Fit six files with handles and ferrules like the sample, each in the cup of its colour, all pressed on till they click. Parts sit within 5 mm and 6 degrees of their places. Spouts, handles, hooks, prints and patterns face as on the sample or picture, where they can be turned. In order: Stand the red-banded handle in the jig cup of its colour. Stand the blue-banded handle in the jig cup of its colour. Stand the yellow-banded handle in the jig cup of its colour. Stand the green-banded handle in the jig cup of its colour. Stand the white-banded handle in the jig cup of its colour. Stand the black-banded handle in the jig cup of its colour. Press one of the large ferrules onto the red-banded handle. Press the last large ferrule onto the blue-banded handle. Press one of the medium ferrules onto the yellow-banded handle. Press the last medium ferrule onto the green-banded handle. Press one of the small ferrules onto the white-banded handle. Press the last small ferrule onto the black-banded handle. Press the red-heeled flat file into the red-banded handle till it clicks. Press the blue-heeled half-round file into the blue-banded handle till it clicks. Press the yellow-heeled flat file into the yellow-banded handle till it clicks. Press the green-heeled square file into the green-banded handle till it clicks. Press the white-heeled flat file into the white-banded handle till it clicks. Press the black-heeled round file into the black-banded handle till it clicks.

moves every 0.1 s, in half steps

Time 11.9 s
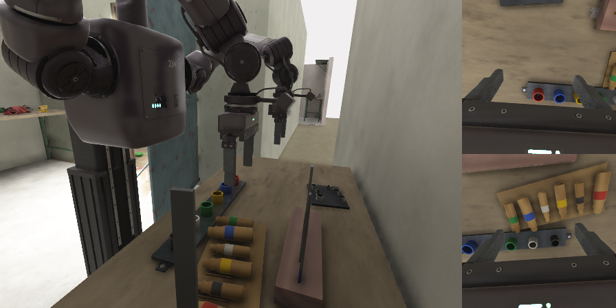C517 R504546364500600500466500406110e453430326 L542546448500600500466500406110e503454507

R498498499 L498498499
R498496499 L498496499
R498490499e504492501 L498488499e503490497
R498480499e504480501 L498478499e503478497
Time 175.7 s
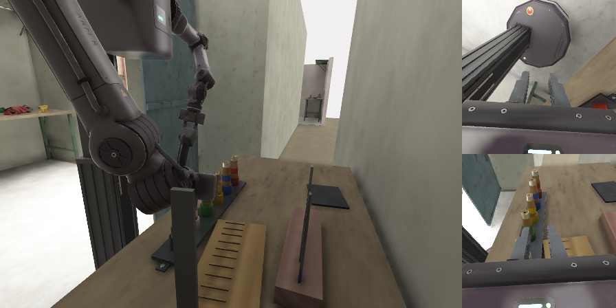C517 R485557376521537590598500478026e435454321 L449560502480595478598521505030e453447576

hold
R510496500494500502500
R526490501486500504500
R548484501478502508500
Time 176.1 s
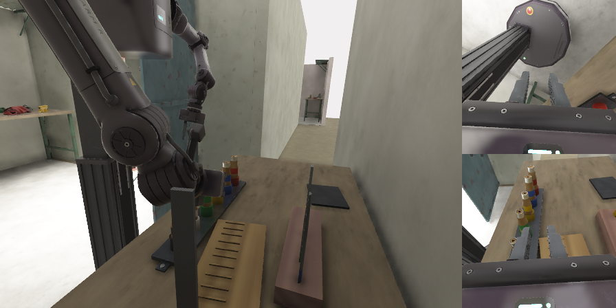C517 R489556375520544588597500477026e436452321 L450560502480596478598521505030e453447576

R564480501470502509500
R570478498466502511500
R572478496464502511500
R572476496464504511500
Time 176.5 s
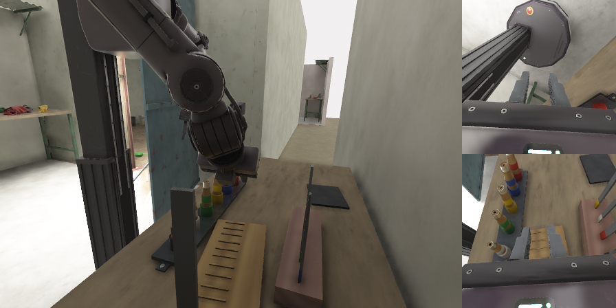C517 R503552375518564575597502475026e439448320 L450560502480595478598521505030e453447576

R570476498464504511500
R570476498466502509500
R572476496466502509500
R572474494464504511500
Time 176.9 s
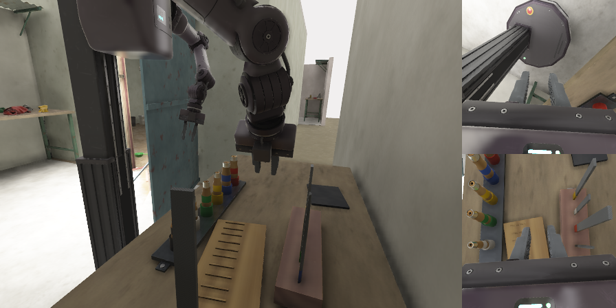C517 R522546373513584552596503472026e448448322 L450560502480595478598521505030e453447576

R572474494464504509500
R570474494464504509500e583496536
R568472493464504509500e589492544
R562474495468504507500e579490546
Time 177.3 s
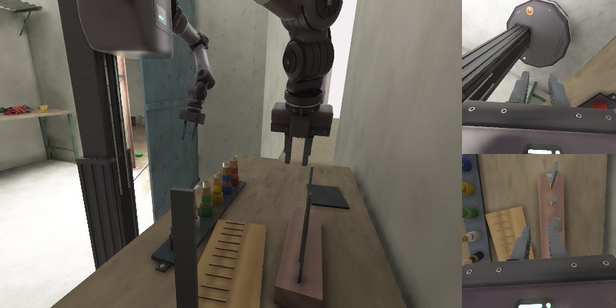C517 R538540372508596527595501468026e464447329 L450560502480595478598521505030e453447576

R550480497474504505500e571492546
R534484497482502504500
R520488496488502502500
R506496498
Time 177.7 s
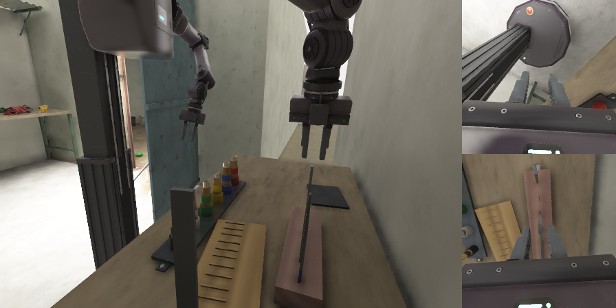C517 R545537371506599515594500467026e475445336 L450560502480595478598521505030e453447576

hold
R496500500500500500500
hold
R498500500
R498512500
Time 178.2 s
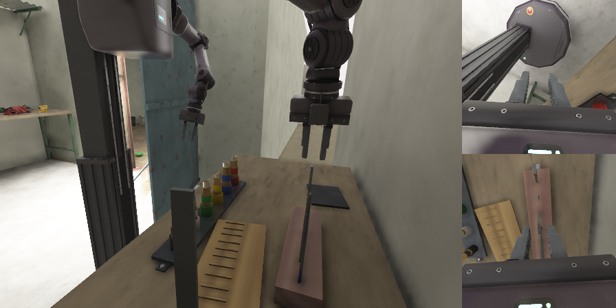C517 R545538371505599515594500466026e475445337 L450560502480595478598521505030e453447576

R496524498
R496532498
R496534500
R498528500
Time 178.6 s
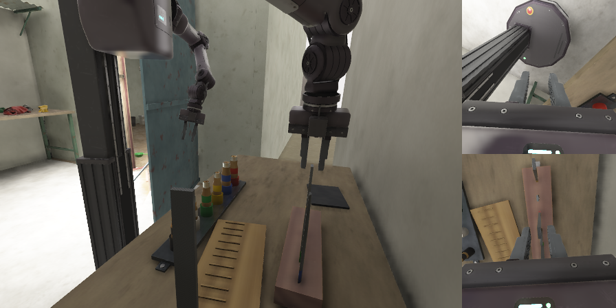C517 R545544371505599515594500467026e476448338 L450560502480595478598521505030e453447576

R498520500500500500500
R498514500
R498506500
R498502500
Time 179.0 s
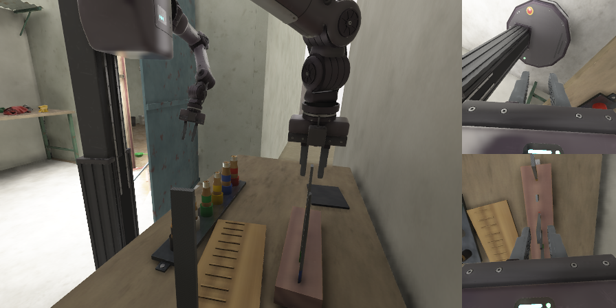C517 R545548371505599515594500466026e476450339 L450560502480595478598521505030e453447576

R496500502500500500474
hold
R498498500
hold
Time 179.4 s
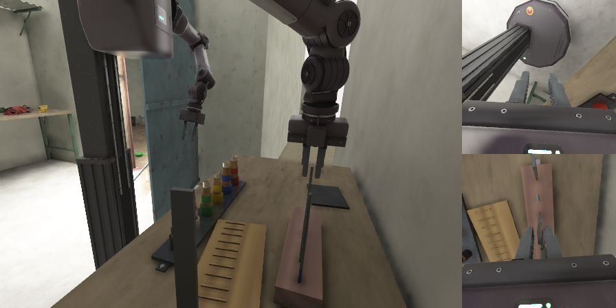C517 R545548371505599515594500466008e476450339 L450560502480595478598521505030e453447576

hold
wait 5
R496496500
hold
hold
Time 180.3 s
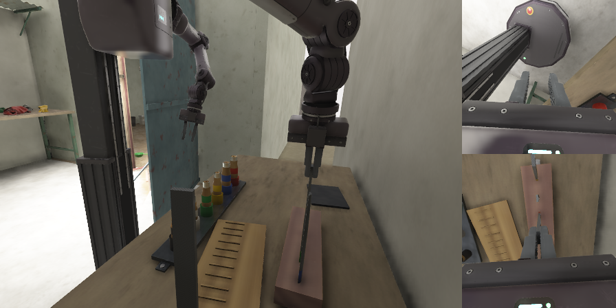C517 R545548371505599515594500467005e476450339 L450560502480595478598521505030e453447576

hold
R498484500
R498470500
R498450500
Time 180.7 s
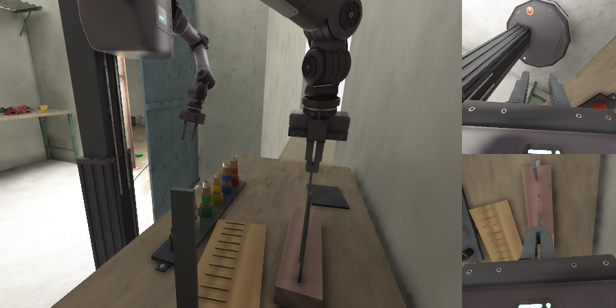C517 R545544371505599515594500467005e476448338 L450560502480595478598521505030e453447576

R496436504
R490436516
R481444534
R471458557e502482498
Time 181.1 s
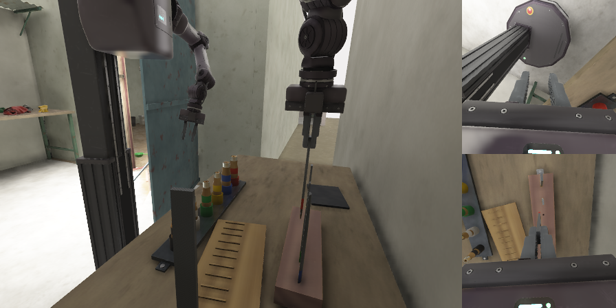C517 R542531376505599515594500466005e474444336 L450560502480595478598521505030e453447576

R460468577
R454474589
R452480595
R450482597
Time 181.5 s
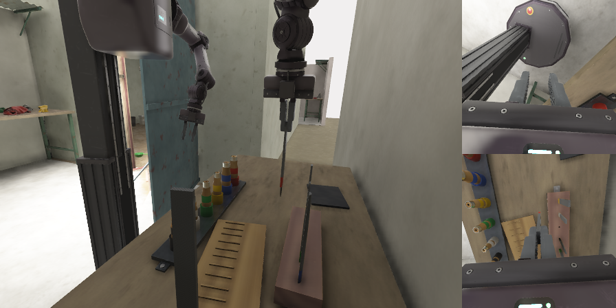C517 R534527393505599514594500466005e475443336 L450560502480595478598521505030e453447576

R452480597e531488527
R450480597e537480533
R450480597e543476543
R450480597e543480547
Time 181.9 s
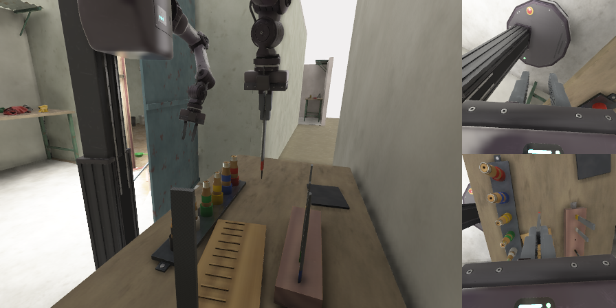C517 R522522418505599514594500466005e483439343 L450560502480595478598521505030e453447576

R452480597e547474557
R450480595e545480561
R450478595e545474569
R450480595e542474577
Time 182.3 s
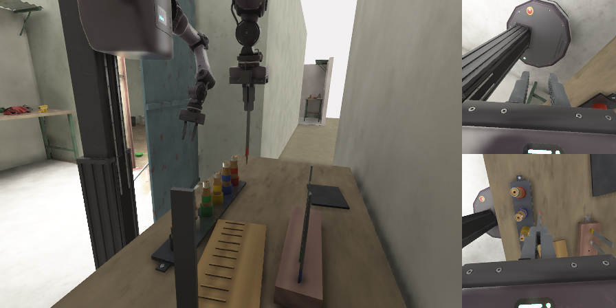C517 R512518439505599514594500467005e493434357 L450560502480595478598521505030e453447576

R452482593e536480583
R456482585e530472583
R462484571e520472572
R473488547
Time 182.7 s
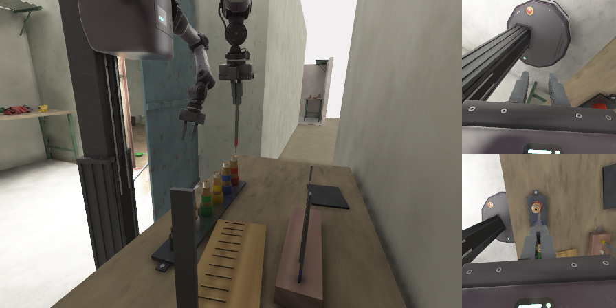C517 R503516457505599514594500467005e499428374 L450560502480595478598521505030e453447576

R481492526
R492492510
R496498500
hold
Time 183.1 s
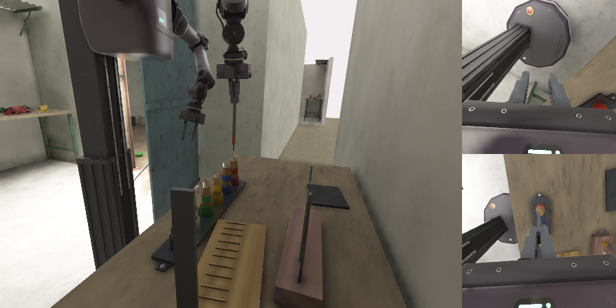C517 R502515459505599515594500466005e500428378 L450560502480595478598521505030e452447576

hold
R498508498
R500516496
R500518494
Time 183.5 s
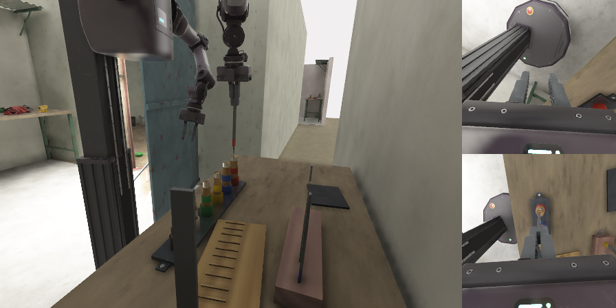C517 R502517459505599515594500467005e500429378 L450560502480595478598521505030e452447576

R500518496
R498522498
R498526498
R498528498
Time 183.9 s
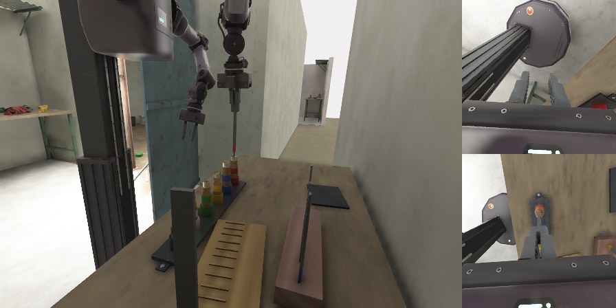C517 R502523459505599515594500467005e500433378 L450560502480595478598521505030e452447576

R496528498
R496528498
R498524496
R498522496
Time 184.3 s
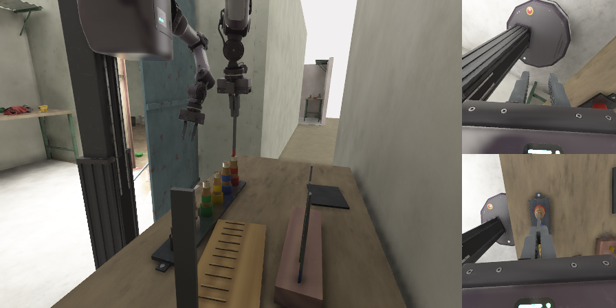C517 R502526459505599515594500467005e501435379 L449560502480596478598521505030e452447576

R498526496
R498528496
R500526496
R498516496
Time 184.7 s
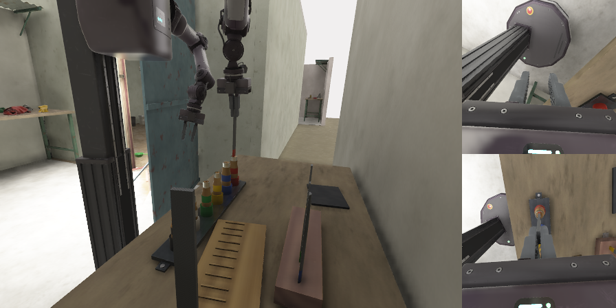C517 R502526459505599515594500467005e501435379 L449560502480595478598521505030e452447576

R498506496
R498492496
R496478496e498482500
R494470498
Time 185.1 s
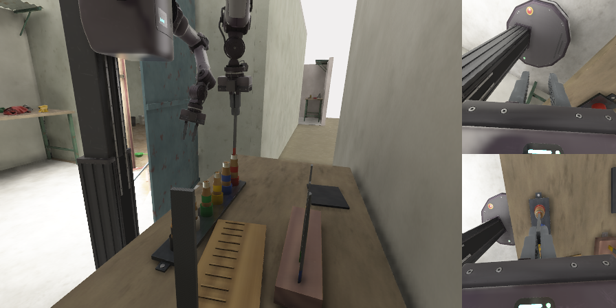C517 R503524459505599515594500467005e500434379 L450560502480595478598521505030e452447576

R494474498
hold
R498494498
hold
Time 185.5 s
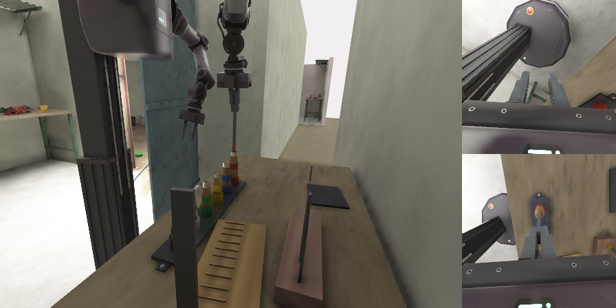C517 R502522459505599515594500467005e500432378 L450560502480595478598521505030e452447576

hold
hold
hold
hold
R496498496
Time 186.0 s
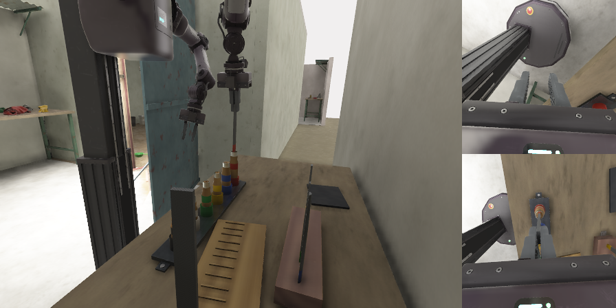C517 R502522459505599515594500466005e500432378 L450560502480595478598521505030e452447576

hold
hold
hold
R496504498
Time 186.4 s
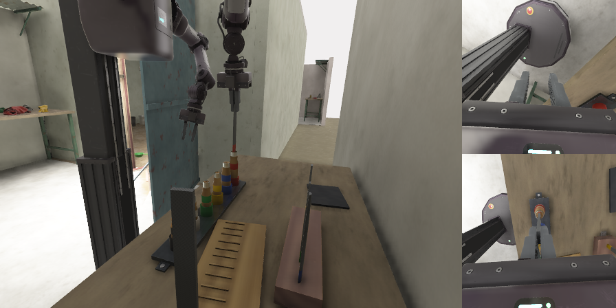C517 R502522459505599515594500466005e500432378 L450560502480595478598521505030e452447576

R496510498
R496516498
R498516496
R498512496
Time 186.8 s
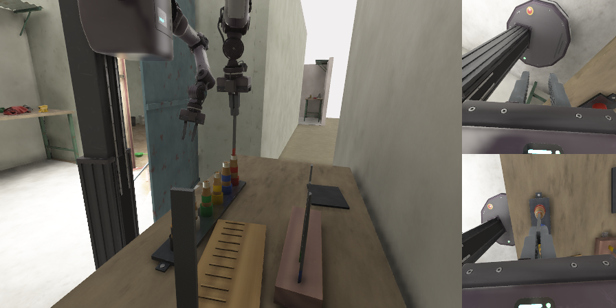C517 R502526459505599515594500467005e500434378 L450560502480595478598521505030e452447576

R498510496500500500521
hold
hold
hold
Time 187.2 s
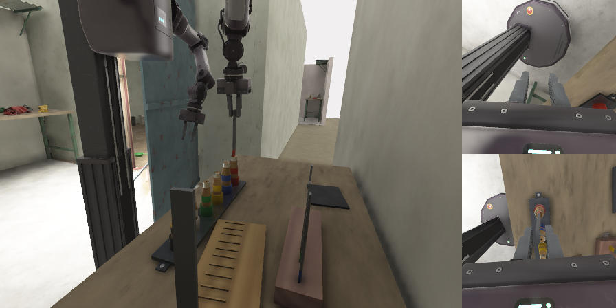C517 R502527459505599515594500467025e500435378 L450560502480595478598521505030e452447576

hold
hold
R498496498
R496486498
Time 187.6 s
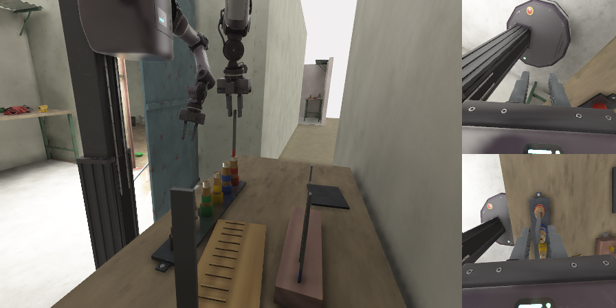C517 R502527459505599515594500467026e500435378 L450560502480595478598521505030e452447576

R496472498
R498456496500498500500
R500446492498496500500
R500454484498490498500
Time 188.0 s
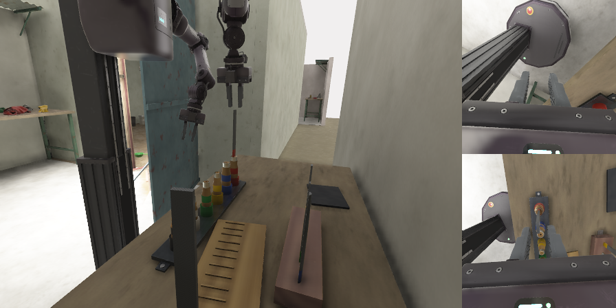C517 R502518458505599514595500468026e500430377 L450560502480595478598521505030e452447576

R505468472498482498500
R507486458496472498500e491480470
R509500450496466496500e489484468
R509508448496464496500e487486462
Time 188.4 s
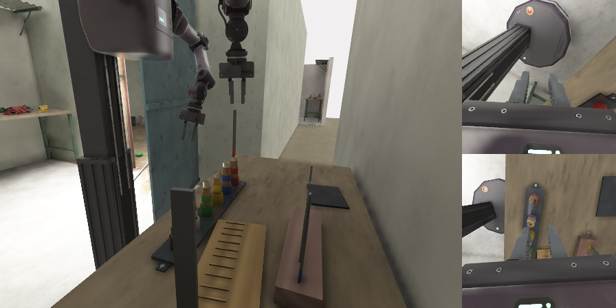C517 R504514449505599513600497491026e498426370 L450560502480595478598521505030e452447576

R511510448496464496500
R509510446494462496500
R509508446494462498500
R509510446496462498500
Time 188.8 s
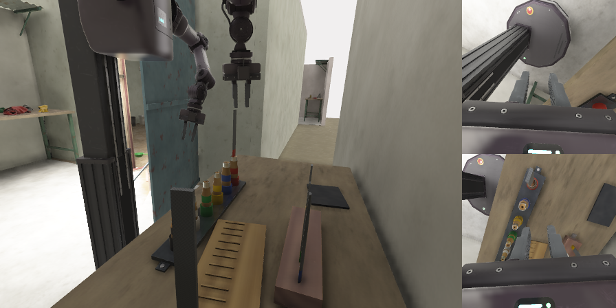C517 R507517437503599510598495520026e495424362 L450560502480595478598521505030e452447577

R511510446496462496500
R511510446496464496500
R509510446496464498500
R509510446496462498500
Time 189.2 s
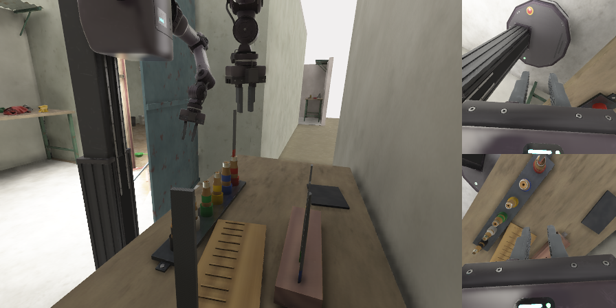C517 R510519426503600508588494547026e490424355 L450560502480595478598521505030e452447577

R511508448496462498500
R511508448496462498500e483492476
R511508446496462498500e482486480
R509510444496462498500
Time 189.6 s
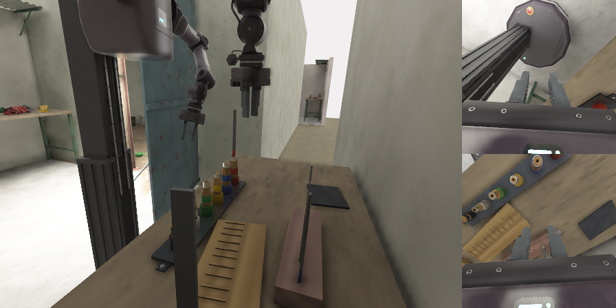C517 R513522414502600506571494570026e486422349 L450560502480595478598521505030e452447577

R509510446496462498500
R509510448496464498500
R509510446496464500500
R511508446496462500500
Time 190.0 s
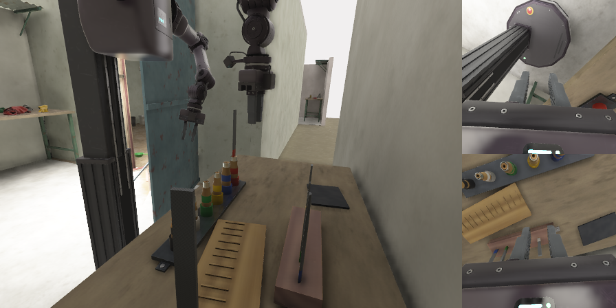C517 R515524403501600504548496588026e482421344 L450560502480595478598521505030e452447577

R511508448496462500500
R509510448496462500500
R509510448498462500500
R511508446498462500500e484506484
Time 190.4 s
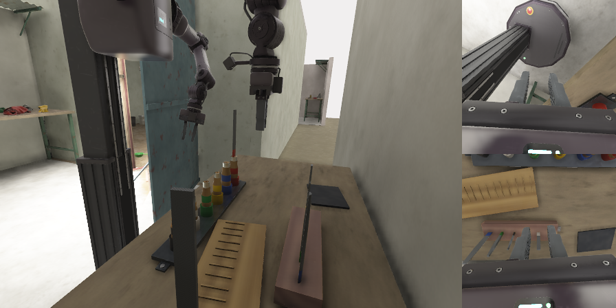C517 R518526392500600502521498598026e478421340 L450560502480595478598521505030e452447577

R511508448496462500500e486512484
R509510448496462500500e486514484
R509510448496462500500e486520484
R509510446496462502500
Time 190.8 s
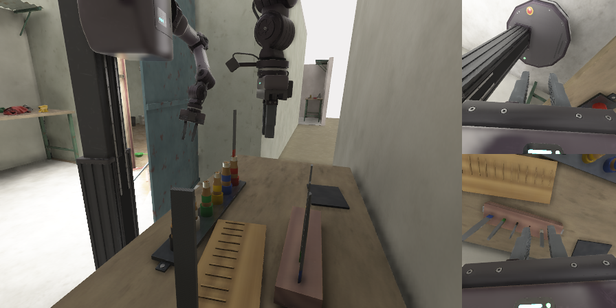C517 R521528381500600499495501600026e474424336 L450560502480595478598521505030e452447577

R511508446498462502500
R511508448498462500500e490508492
R511510448498462500500e490516490
R509510448498462502500
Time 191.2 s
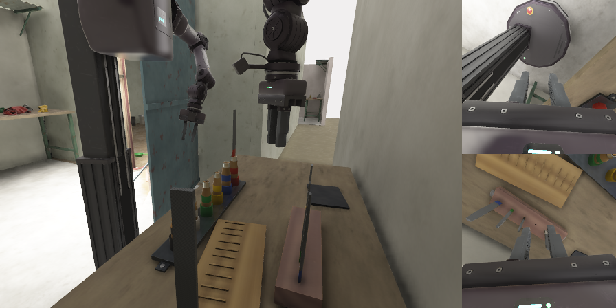C517 R524531370499600497467502594026e471426333 L450560502480595478598521505030e452447576

R509508448496462502500
R509510448496462502500e498512498
R511508450498462502500e498514498
R509508448498462502500e500508500
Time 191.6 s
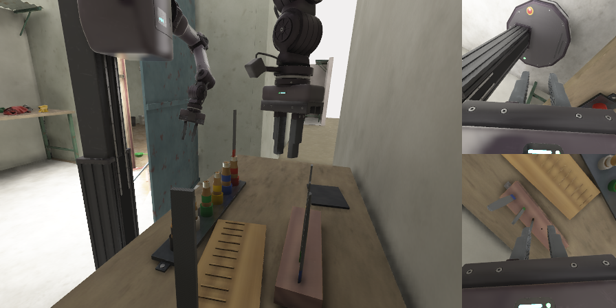C517 R527533357498600495438503579026e470428332 L450560502480595478598521505030e452447576

R511508448498462502500e498508498
R509508448498464504500e502514500
R509508448498462504500
R511510450498462504500
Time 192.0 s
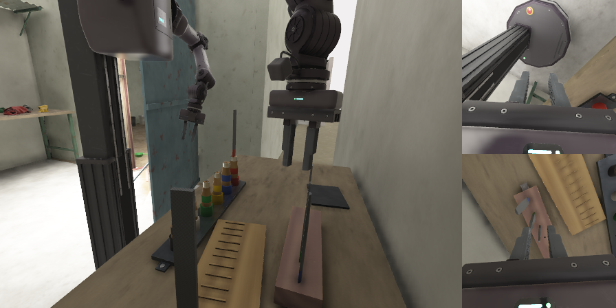C517 R529535345497600493418502558026e469430331 L450560502480596478598521505030e452447577

R511510450498464504500
R509506454498466502500e504514502
R507504462498470502500e504514502
R503504472498480502500
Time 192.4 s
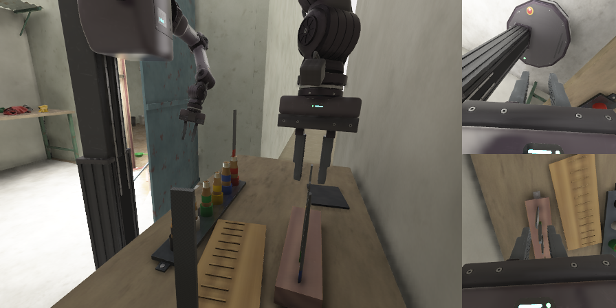C517 R531537336496600491408500538026e470431332 L450560502480595478598521505030e452447577

R502502486498488500500
R500500494
hold
R498498500500500500500
hold
